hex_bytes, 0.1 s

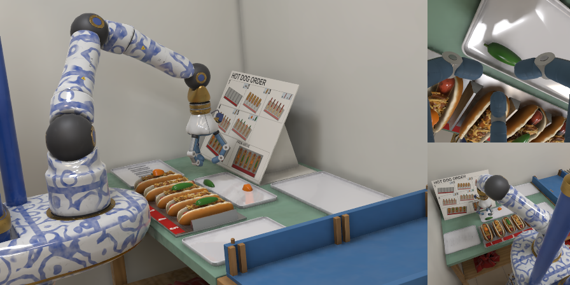R -73 546 1922, 0 100 -1, 44 -1 -90, 35, tips 0 -26 133, 22 13 133, -22 12 133. Base. Camera 609, -2 24 97, 100 9 0

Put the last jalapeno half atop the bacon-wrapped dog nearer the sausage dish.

8087EE800800800800C04800800800800800800800800800800800800
